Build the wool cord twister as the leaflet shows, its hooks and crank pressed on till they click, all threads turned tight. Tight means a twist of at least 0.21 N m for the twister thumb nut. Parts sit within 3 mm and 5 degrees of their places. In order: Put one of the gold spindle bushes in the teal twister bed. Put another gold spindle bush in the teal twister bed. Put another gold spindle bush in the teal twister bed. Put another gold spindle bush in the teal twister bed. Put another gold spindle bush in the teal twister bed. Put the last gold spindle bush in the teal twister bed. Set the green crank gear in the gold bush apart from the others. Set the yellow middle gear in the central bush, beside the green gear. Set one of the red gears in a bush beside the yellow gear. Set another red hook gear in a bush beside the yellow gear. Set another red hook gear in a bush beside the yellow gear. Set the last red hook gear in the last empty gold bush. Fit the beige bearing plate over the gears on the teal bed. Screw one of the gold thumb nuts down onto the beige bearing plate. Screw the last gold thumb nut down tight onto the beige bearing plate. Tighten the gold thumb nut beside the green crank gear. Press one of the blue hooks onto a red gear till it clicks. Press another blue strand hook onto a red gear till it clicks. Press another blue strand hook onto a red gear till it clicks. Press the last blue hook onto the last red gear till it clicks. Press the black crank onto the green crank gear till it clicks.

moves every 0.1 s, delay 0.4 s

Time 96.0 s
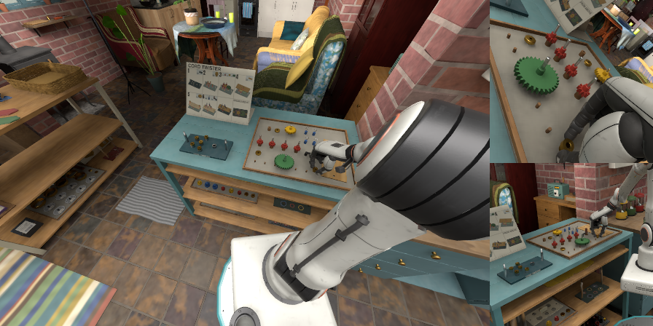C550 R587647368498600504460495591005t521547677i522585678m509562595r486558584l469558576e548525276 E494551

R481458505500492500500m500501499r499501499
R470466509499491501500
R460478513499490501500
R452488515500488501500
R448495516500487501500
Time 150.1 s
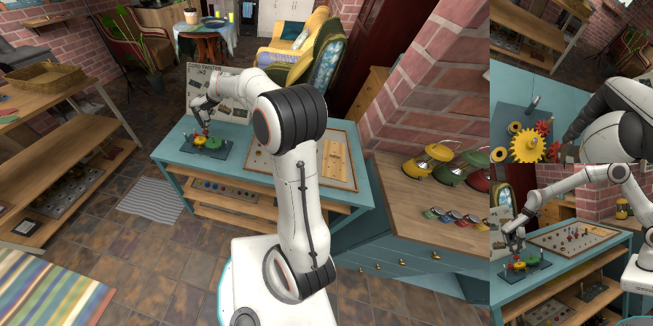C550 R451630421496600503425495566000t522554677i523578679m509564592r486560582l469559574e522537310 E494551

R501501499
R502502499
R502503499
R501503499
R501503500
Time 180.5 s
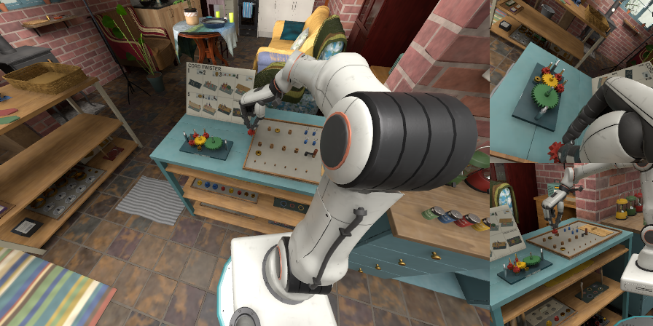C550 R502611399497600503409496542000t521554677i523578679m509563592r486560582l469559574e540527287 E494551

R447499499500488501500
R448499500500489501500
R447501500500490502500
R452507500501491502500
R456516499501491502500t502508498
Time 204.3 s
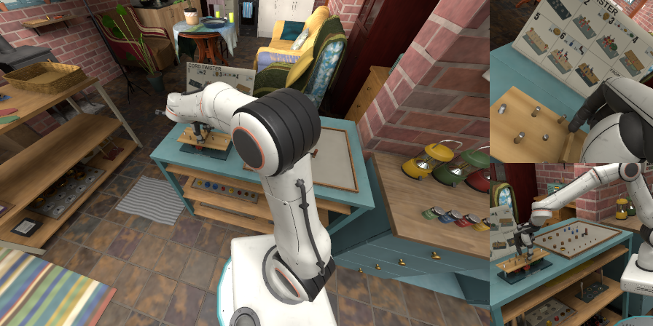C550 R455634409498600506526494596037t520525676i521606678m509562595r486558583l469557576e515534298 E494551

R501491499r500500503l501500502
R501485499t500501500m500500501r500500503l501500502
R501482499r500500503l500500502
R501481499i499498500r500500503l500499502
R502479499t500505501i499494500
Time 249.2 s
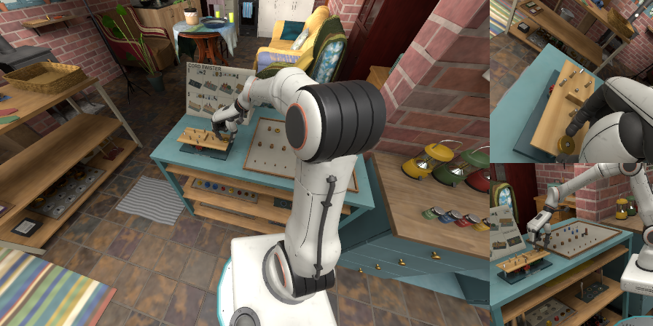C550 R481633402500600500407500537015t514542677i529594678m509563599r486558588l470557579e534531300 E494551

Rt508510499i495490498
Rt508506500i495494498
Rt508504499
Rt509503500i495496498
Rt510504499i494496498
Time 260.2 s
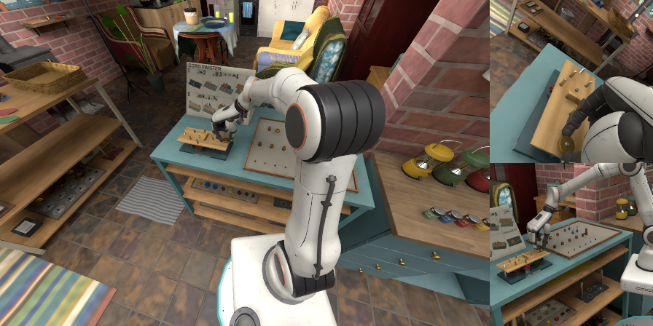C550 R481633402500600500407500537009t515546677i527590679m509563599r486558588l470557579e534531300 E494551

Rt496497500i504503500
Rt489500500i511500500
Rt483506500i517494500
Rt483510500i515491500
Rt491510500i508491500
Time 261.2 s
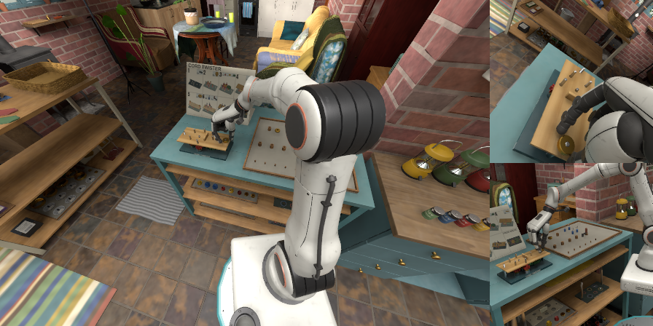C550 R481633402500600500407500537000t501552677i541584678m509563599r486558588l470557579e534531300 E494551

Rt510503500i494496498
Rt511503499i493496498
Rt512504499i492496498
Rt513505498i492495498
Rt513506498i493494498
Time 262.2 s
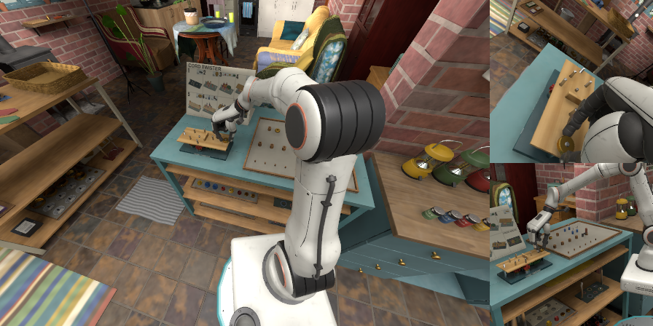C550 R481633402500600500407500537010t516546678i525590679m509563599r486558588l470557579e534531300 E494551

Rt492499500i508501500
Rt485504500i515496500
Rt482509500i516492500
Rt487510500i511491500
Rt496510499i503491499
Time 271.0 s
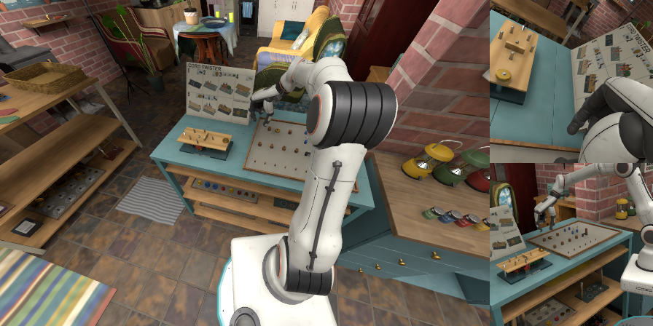C550 R528623426499600499423499564024t521535677i521598678m509562606r486557594l470556585e546536310 E494551

R524522512501506499500
R515529507501505499500
R509532504501504499500
R503528501
R500519500
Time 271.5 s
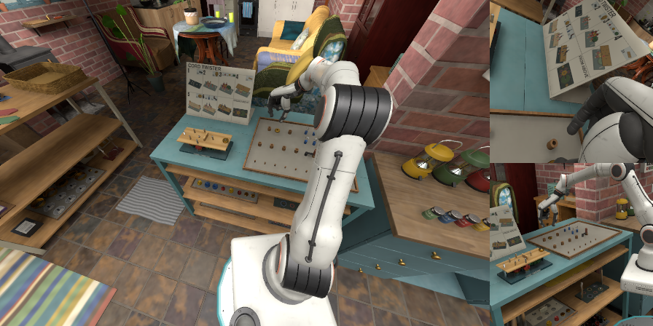C550 R548628437498600500434499575024t521535677i521598678m509562606r486557594l470556585e553541318 E494551

R499508498
hold
hold
hold
hold
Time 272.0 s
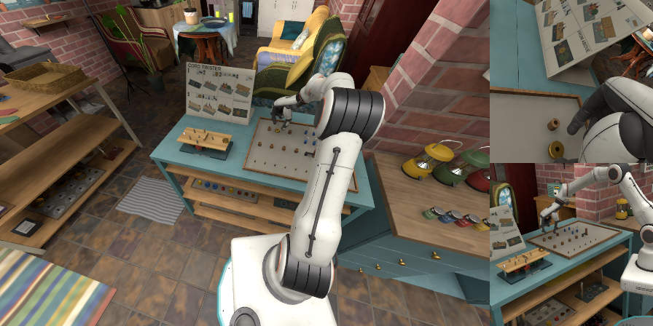C550 R552642439499600500437499578024t521535677i521598678m509562606r486557594l470556585e554544321 E494551

hold
R499499500
hold
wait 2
R500507498t500502500
R500515498t501506499i501496499m500500498r500500498l501500499
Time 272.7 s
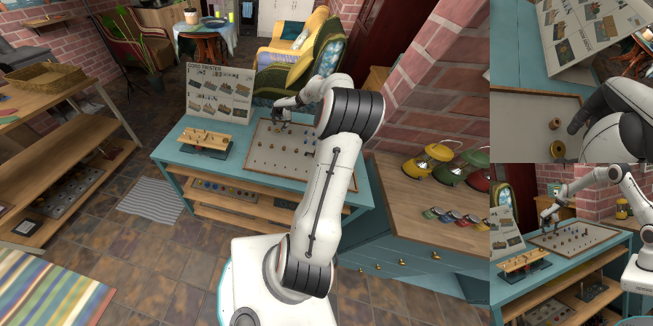C550 R551642439499600501437499578024t521535677i521598678m509562606r486557594l470556585e554544321 E494551

R500517498t500501500i500498500m501500500r499500500l501500500
R500513499t500503500i500498500m500500499
R500507499t500505499i500496499m500500497r500500497l500500498
Rt500499500i499500500m499500501r500500501l500499500
Rr500500501l500500501
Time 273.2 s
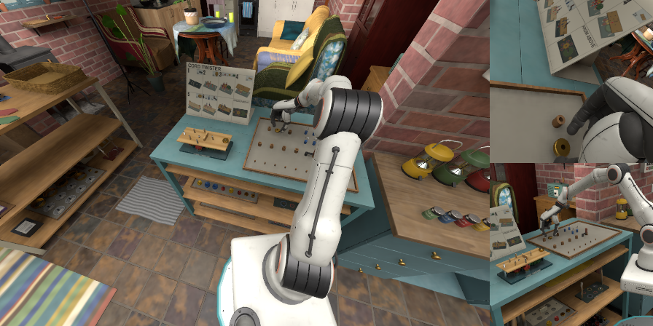C550 R551647439499600500437499578019t522539676i522596677m509562604r486557593l470556584e554545322 E494551

Rt499500501i499501501
Rt500504500i500496500
Rt500505500i500495500
Rt500506500i500495500
Ri500495500
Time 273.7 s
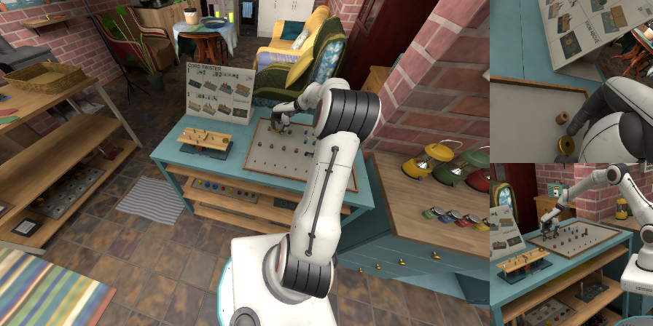C550 R551649439499600500437499578019t521539677i521596678m509561605r486557594l470556585e554545323 E494551

Rt500499500i500495500
Rt500502499i500497499r500500499l501500499
Rt501507498i501493498m500500496r500500496l501500497
Rt501509498l501500496
Rt501509498i501493498m500500495r500500496
Rm500500495r500500496l501501496
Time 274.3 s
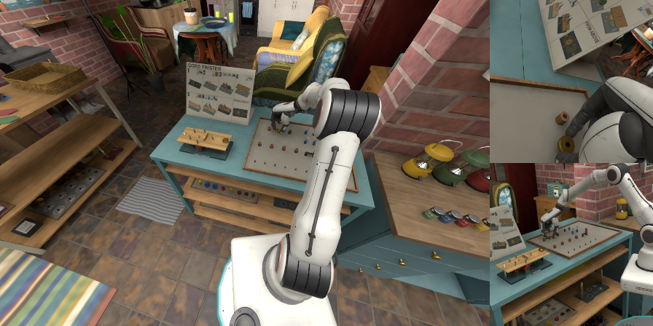C550 R551649439499600501437499578013t521543677i522591679m509562605r486557594l470556585e554545323 E494551

Rr500500496
Rm500500496r500501496l501501497
R500497499m500500496r500501496l500501497
R500489499
R499478499m500500496r500501496l500501497
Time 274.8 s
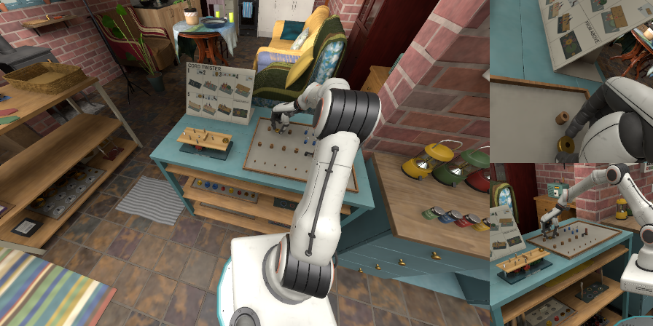C550 R551649439499600500437499578011t521544677i522590678m509562599r486557588l470556579e554545323 E494551

R496464498500498500500m500500496r500501496l500501497
R491456497500496500500
R483456494500495500500m500501497r499502498l500501498
R475463491499494500500
R466472488499494500500
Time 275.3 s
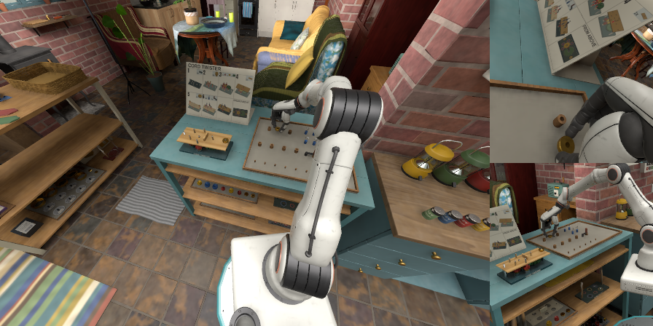C550 R551640438499600501437499577011t522544677i522590678m509562592r486558582l470558574e553543320 E494551

R458479486499493500500m500501499r500502499
R453488484499493500500
R451495484500493501500
R450498484500492501500
R450498484499492501500
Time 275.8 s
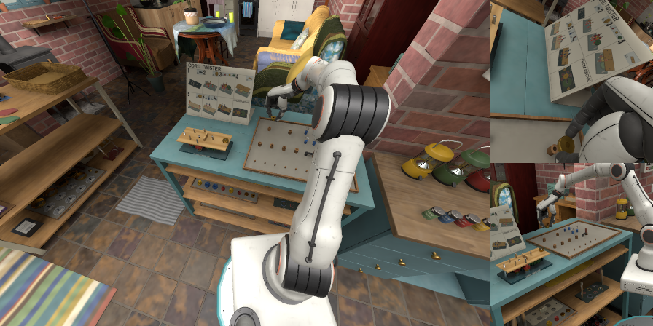C550 R538623434499600501429499571012t522544677i522590678m509563590r486560580l469559573e547538314 E494551

R450499485499492501500
R451499488500492501500
R449498489500491501500
R450498490500492501500
R450499492500492501500
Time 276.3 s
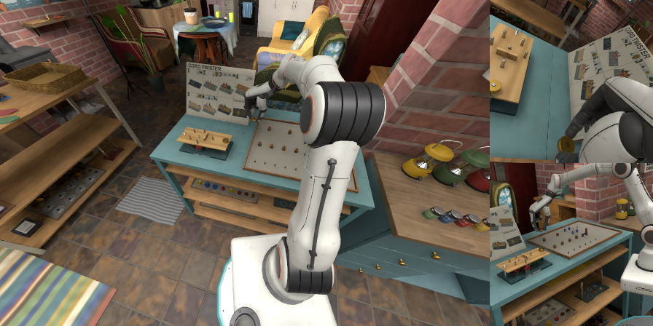C550 R508621425499600500419500559012t522544677i522590678m509564589r486561579l469559572e540535309 E494551

R450499493500492501500
R449499495500492501500
R449498496500492501500
R449499497500492501500
R450499498501493501500
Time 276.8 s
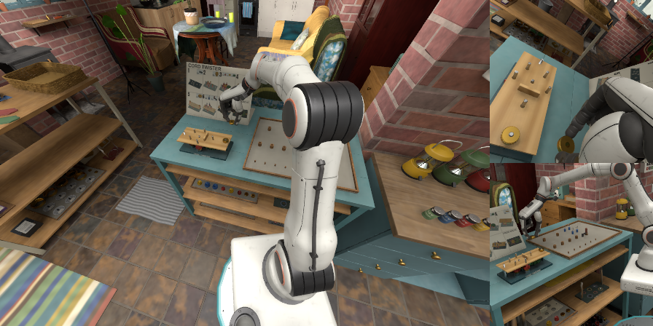C550 R482621421500600499411500546012t522544677i522590678m509564589r486561579l469559572e532536311 E494551

R450498499501493502500
R449498499500493502500
R450499500500494501500
R453499499501495501500
R461501499501496502500
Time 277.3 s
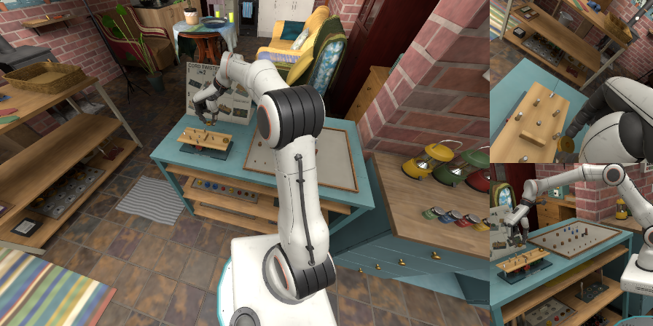C550 R451621420500600499405500531012t522544677i522590678m509564589r486561579l469559572e521543319 E494551

R473505500501497502500
R486512500
R495516499
R501510500
R502502500
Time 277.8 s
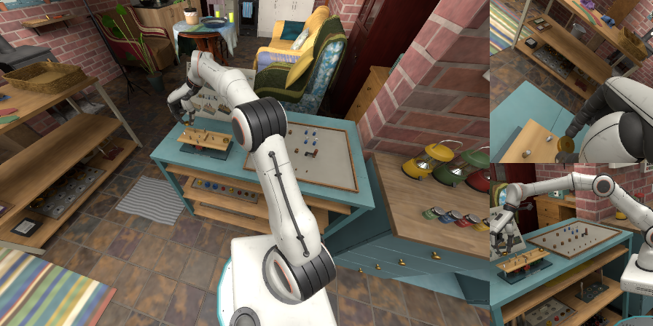C550 R428622419500600499402500522012t522544677i522590678m509564589r486561579l469559572e510554326 E494551

hold
hold
hold
hold
R502498499
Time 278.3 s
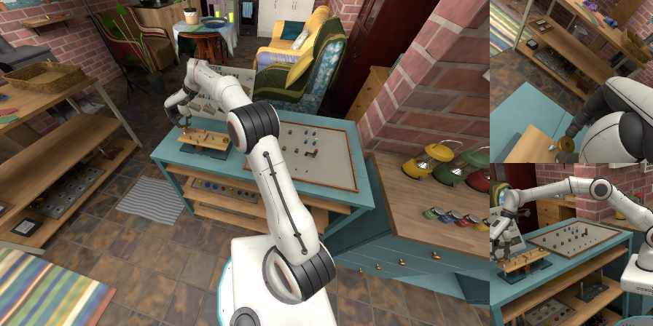C550 R426627419499600499402499522012t522544677i522590678m509564589r486561579l469559572e509555327 E494551

R503498499
hold
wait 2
R501499498
R501500497
R500501496500500499500
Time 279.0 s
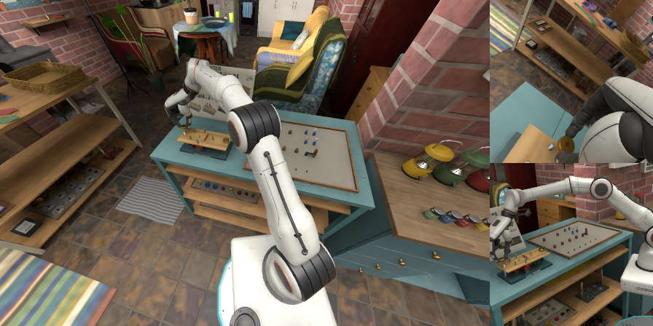C550 R426627420499600499402499522012t522544677i522590678m509564589r486561579l469559572e510554327 E494551

R500501495
R500500495499500499500
R501499495
R500500496
R500500496
R500501496500500499500
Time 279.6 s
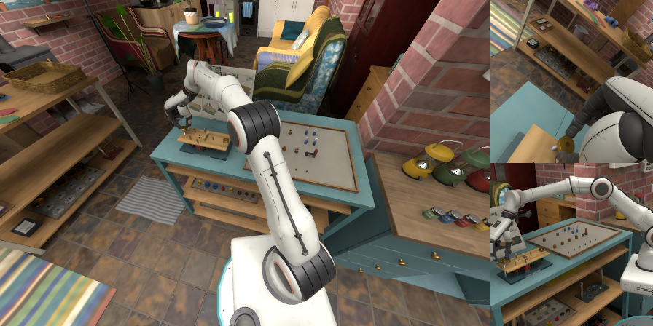C550 R426628418500600499402500522012t522544677i522590678m509564589r486561579l469559572e509554326 E494551

R501501497
R501501499
R501501499
R501501499
R501502499
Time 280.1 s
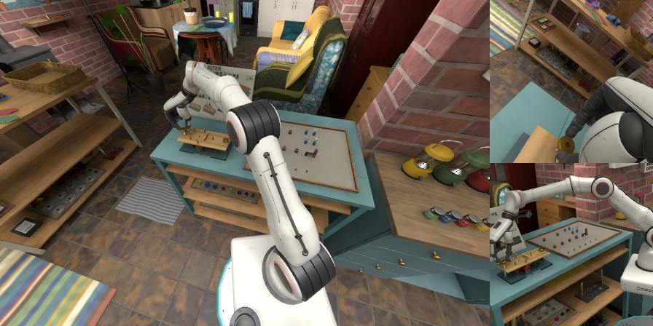C550 R426629416501600498402502522012t522544677i522590678m509564589r486561579l469559572e509553325 E494551

R501503499
R501504499
R501502499
R501502499
R501502499
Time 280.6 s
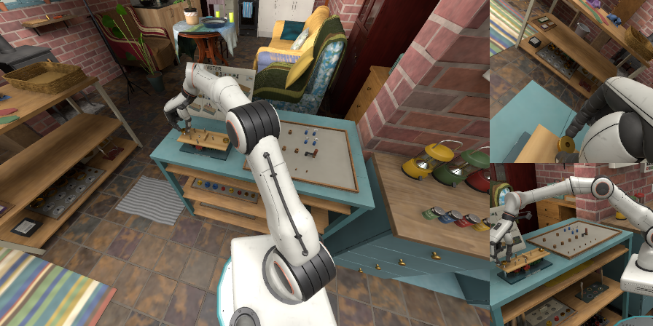C550 R426631416501600498402502522012t522544677i522591678m509564589r486561579l469559572e509553325 E494551

hold
hold
Rm500500501r500500501l500500501
Rt500499500i500501500m500500502r500499502l500499502
Rt499495500i500505500m500499504r500499503l501499503
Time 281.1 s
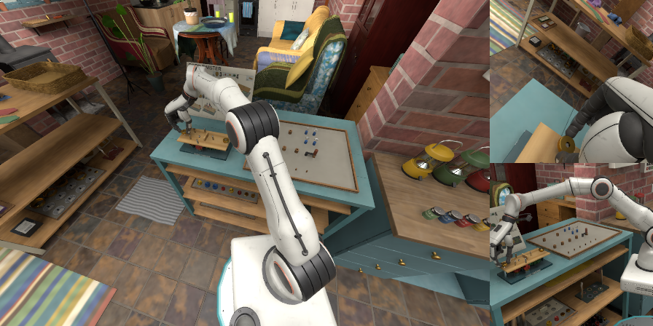C550 R426633416501600498402501522012t522544677i522591678m509564589r486561580l469559573e509554326 E494551

Rt495496500i505504500m500499504r500499503l501499503
Rt488500500i512500500m500500504r500500503
Rt482506500i517494500m500500503l500500502
Rt483509500i515491500r500500502
Rt492510500i508491500m500500502r500499502l501500502
Rt501510500i499491499
Rt507510499i495490498m500500502
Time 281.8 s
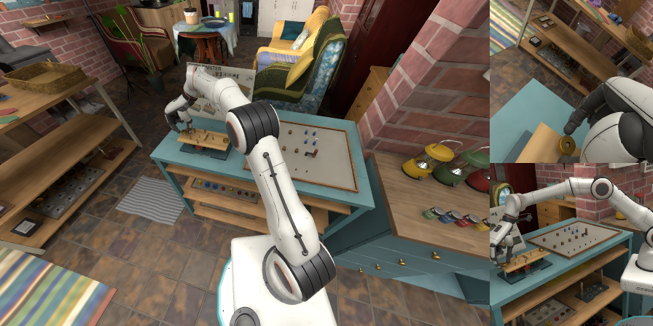C550 R426633416501600498402502522015t510542677i534593678m509563595r486560584l469558576e509554326 E494551

Rt509506500i495493498r500500501
Rl500500501
Rt509504499i496496498
Rt510503499i494497498r500500501
Rt512503499i493497498m500500501
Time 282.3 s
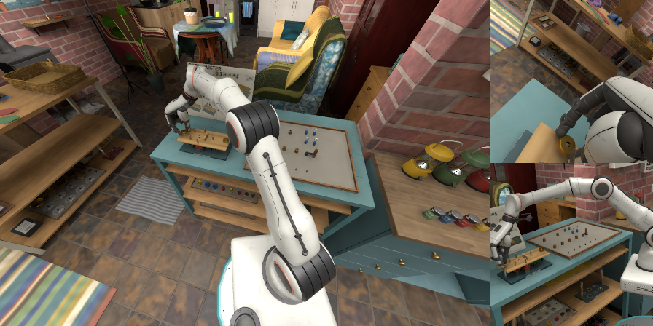C550 R426633416501600498402502522000t503553677i539582678m509563597r486559586l470558578e509554326 E494551

Rt513504498i492497498
Rt513505498i492496498
Rt512507498i492494498
Rt511508498i494493498
Rt505499500i495501500
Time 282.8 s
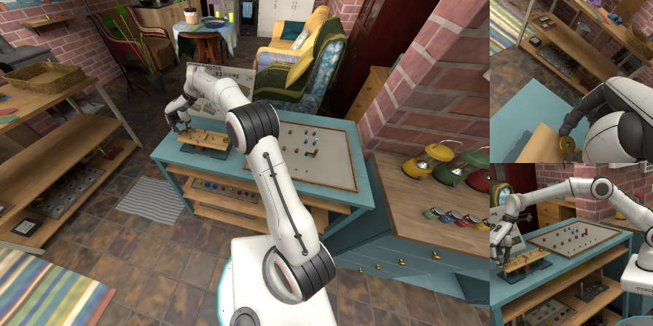C550 R426633416501600498402502522007t510547677i532587678m509563598r486559588l469558579e509554326 E494551

Rt503497500i498503500
Rt501495499i499505499
Rt498496499i502504499
Rt491499500i509501500
Rt484505500i515496500
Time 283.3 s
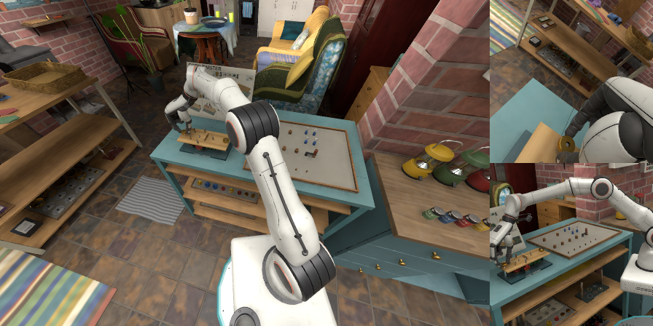C550 R426633416501600498402501522013t520543677i522592678m509563598r486559588l469558579e509554326 E494551

Rt483509500i517491500
Rt489510500i511491500
Rt498509500i503491500l501499501
Rt505510500i496491499
Rt507510499i494490498
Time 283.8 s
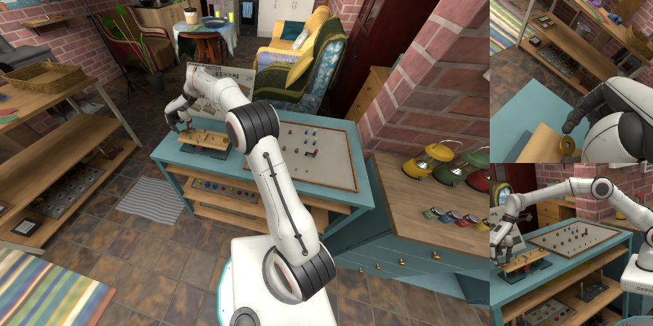C550 R426633416501600498402502522012t506544677i537591678m509563598r486559588l469558579e509554326 E494551

Rt508506500i496495499
Rt508505499i496496498
Rt509504499i495497498
R501499499t511503499i494497498
Rt512504498i492497498
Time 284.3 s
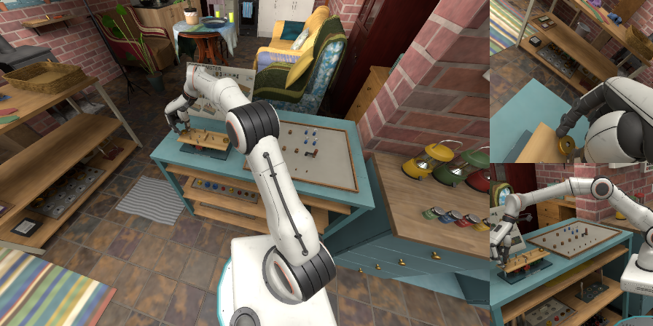C550 R426633416501600498402502522000t504552677i539582678m509563598r486559588l470557580e509554326 E494551

Rt513505498i492496498
Rt513506498i492495498
Rt511507498i493493498
Rt509508498
Rt504498499i497502499
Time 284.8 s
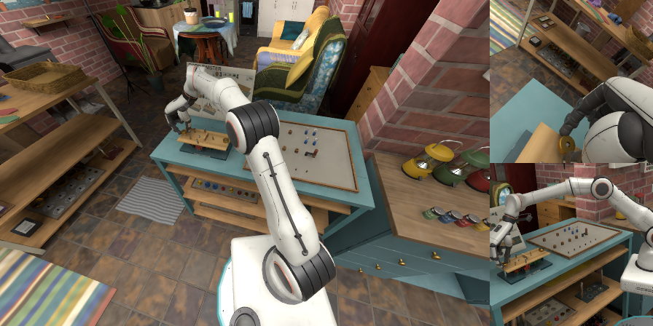C550 R426633416501600498402501522008t512546677i530588678m509563598r486559588l470557580e509554326 E494551

Rt502495499i499504499
Rt500495500i500505500
Rt494497500i506502500
Rt486502500i513498500
Rt482508500i517493500
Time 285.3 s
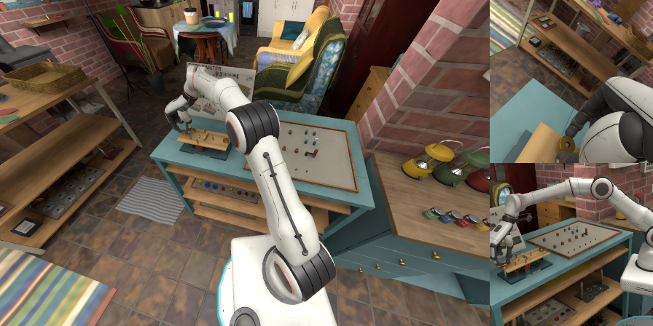C550 R426633416501600498402501522014t521543676i522592678m509563598r486559588l470557580e509554325 E494551

Rt484510500i514491500
Rt494510500i506491500
Rt503510500i499491499
Rt508510499i495491498
Rt508506500
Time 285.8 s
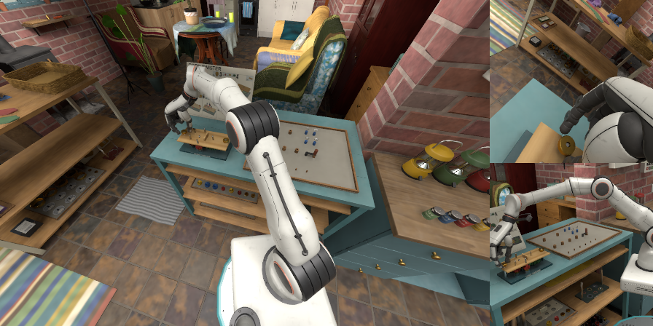C550 R426633416501600498402502522009t503546677i540589678m509563598r486559588l470557580e509554326 E494551

Rt508504500i496496499
Rt509504499i495496498
Rt510503499i494497498
Rt511503499i492497498
Rt512504498i492497498
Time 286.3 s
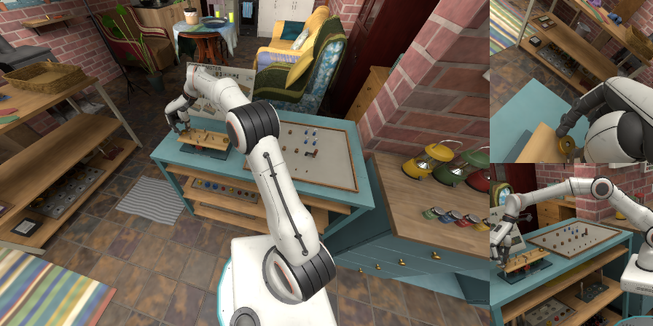C550 R426633416501600498402502522000t504552677i539582678m509563598r486559588l470557580e509554326 E494551

Rt513505498i492496498
Rt512507498i493494498
Rt510508498i494493498
Rt505499500i496501500
Rt503496500i498503500
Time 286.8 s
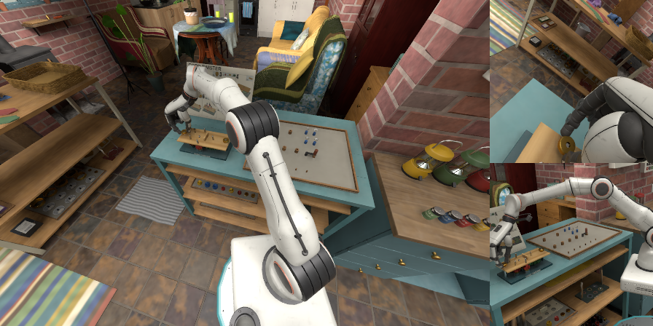C550 R426633416501600498402501522010t515545677i527589678m509563598r486559588l470557580e509554326 E494551

Rt502495499i500505499
Rt497496499i503503499
Rt489500500i510500500
Rt483506500i516495500
R501499499t483510500i517491500
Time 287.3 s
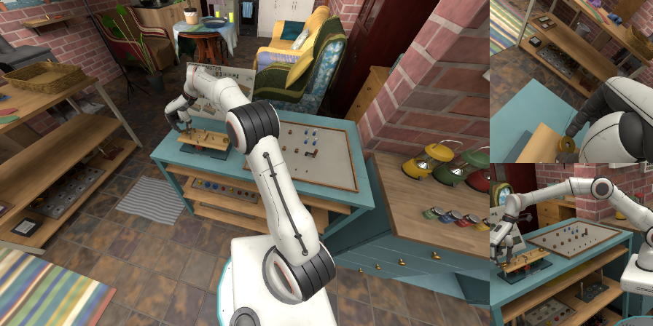C550 R426633416501600498402501522015t521542677i522593678m509563598r486559588l470557580e509554326 E494551

Rt490510500i510491500
Rt499509500i501491500
Rt506510499i495491498
Rt508509499i494491498
R501499499t508505500i496495499
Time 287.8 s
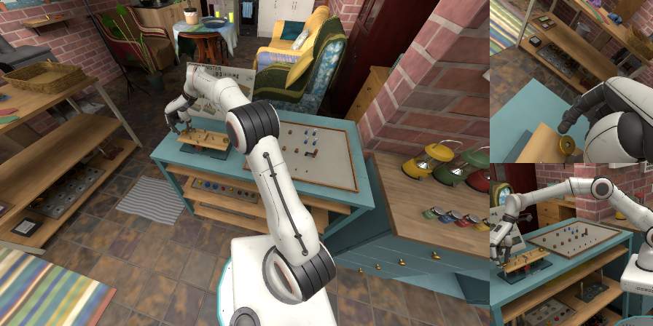C550 R426633416501600498402502522006t501548677i542587678m509563598r486559588l470557580e509554326 E494551

Rt509504500i496496499
Rt510503499i495497498
Rt511503499i493497498
Rt512504498i492497497
Rt513505498i492496497
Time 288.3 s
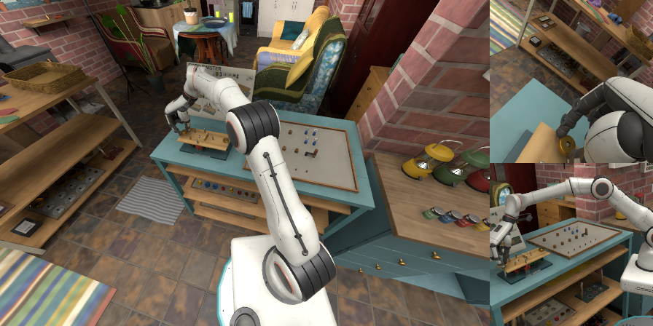C550 R426633416501600498402501522000t504551677i538583678m509563598r486559588l470557580e509554326 E494551

Rt512506498i492495498
Rt511507498i494493498
Rt509508498i496492498
Rt504498500i498502500
Rt502495500i499505500
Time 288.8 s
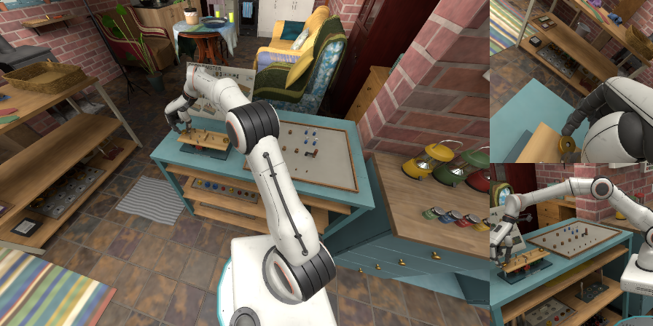C550 R426633416501600498402501522010t517545677i525590678m509563598r486559588l470557580e509554326 E494551

Rt499495500i501504500
Rt492498500i507502500
Rt485503500i514497500
Rt482508500i517492500
Rt487510499i513490499
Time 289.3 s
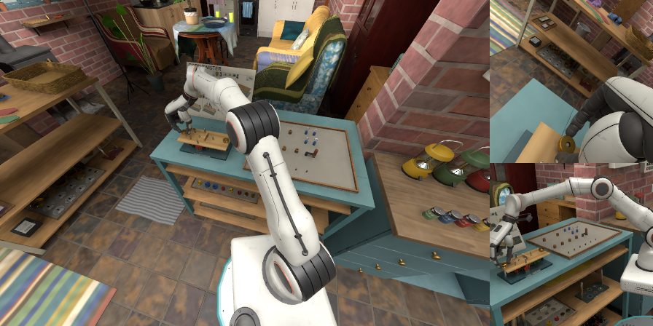C550 R426633416501600498402501522017t521541677i522594678m509563598r486559588l470557580e509554326 E494551

Rt495510499i504491499
Rt503510499i497491498
Rt507509499i494491498
Rt508505500i496494499
Rt508504500i496496499
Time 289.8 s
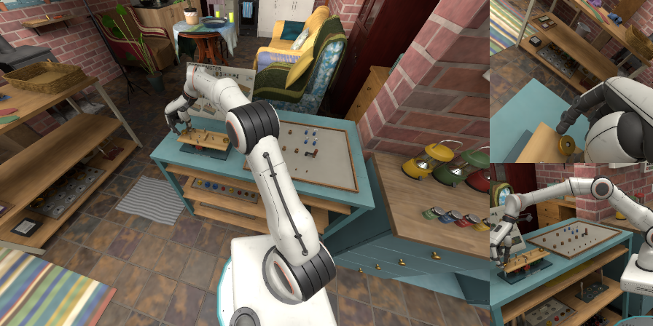C550 R426633416501600498402502522001t502551676i541584677m509563598r486559588l470557580e509554326 E494551

Rt509503500i495497499
Rt510503499i494497498
Rt512503499i493497498
Rt513504498i493496497
Rt513505498i492495498
